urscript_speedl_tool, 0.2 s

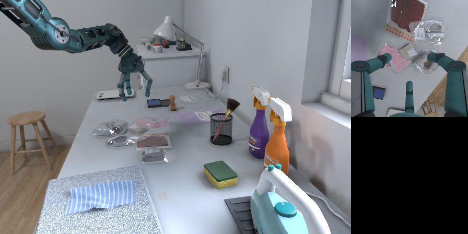R -178 290 1100, 1 100 0, -100 1 5, 90, tips 0 -53 152, 46 27 152, -46 27 153. Camera 453, -1 34 94, 100 4 0

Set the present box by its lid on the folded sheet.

speedl(in_tool([0.000, 0.000, 0.085, 0.00, 0.00, 0.00]), a=5)
rq_move(99)
set_thumb([0.000, 0.000, 0.000])
set_index([0.000, 0.000, 0.000])
set_middle([0.000, 0.000, 0.000])
